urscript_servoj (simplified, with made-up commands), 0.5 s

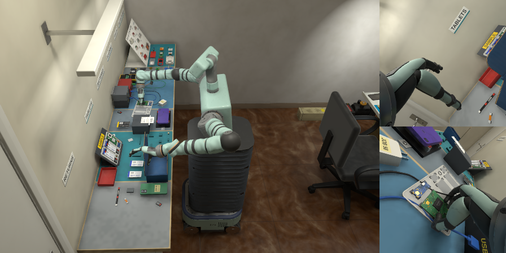R joints 47 57 -32 48 136 -102 -66, 516 -418 3, 1 0 -100, 9 100 0, 20, tips 14 16 89, 14 62 89, 5 36 62. L joints 64 131 -73 140 4 -23 111, 422 396 275, 56 5 -82, -82 17 -55, 81, tips 13 10 103, 18 -89 104, 3 -89 105. Torso joints 245. Base. Camera 186 1482 1450, -1 -75 -66, -100 1 0
right: servoj([0.8218, 0.9862, -0.5672, 0.8334, 2.3784, -1.7731, -1.1494])
right: rq_move(192)
right: set_thumb([0.014, 0.016, 0.089])
right: set_index([0.014, 0.062, 0.089])
right: set_middle([0.005, 0.036, 0.062])
left: servoj([1.1220, 2.2947, -1.2813, 2.4511, 0.0705, -0.4071, 1.9434])
left: rq_move(0)
left: set_thumb([0.013, 0.010, 0.103])
left: set_index([0.018, -0.089, 0.104])
left: set_middle([0.003, -0.089, 0.105])
set_torso([0.245])
set_base([0.000, 0.000, 0.0000])

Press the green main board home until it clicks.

right: servoj([0.8317, 0.9443, -0.5707, 0.7536, 2.3566, -1.7711, -1.2025])
right: rq_move(191)
right: set_thumb([0.014, 0.017, 0.091])
right: set_index([0.013, 0.063, 0.094])
left: servoj([1.1026, 2.2871, -1.2511, 2.4489, 0.1012, -0.4156, 1.9278])
set_torso([0.244])
